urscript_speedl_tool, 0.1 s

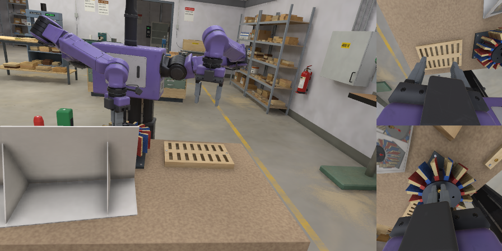R -238 364 872, 0 100 0, -77 0 63, 10. L 91 224 853, 0 100 0, -97 0 23, 63. Base. Camera 515, 4 36 93, 99 -10 0

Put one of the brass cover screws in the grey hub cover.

speedl(in_tool([0.000, 0.000, 0.000, -0.01, -0.04, -0.04]), a=5) # right
rq_move(188) # right
speedl(in_tool([0.000, 0.000, 0.000, 0.00, 0.00, 0.00]), a=5) # left
rq_move(84) # left
set_base([0.000, 0.000, 0.00])
